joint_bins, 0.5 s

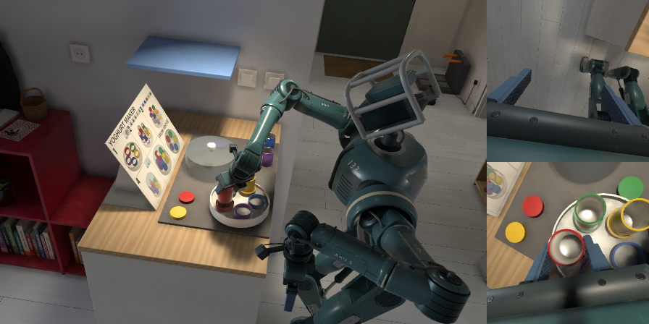R joints 112 -2 -113 82 -87 89 -50, 494 -2 124, 33 -38 -87, -77 -64 -1, 48. L joints 37 112 -25 129 112 -90 28, 273 396 177, 0 0 -100, 0 -100 0, 110. Torso joints 397. Base. Camera 369 1082 1065, 6 -80 -60, -99 -13 7

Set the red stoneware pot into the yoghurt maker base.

119 125 122 127 122 122 135 85 128 128 128 128 128 128 128 255 128 128 128 128
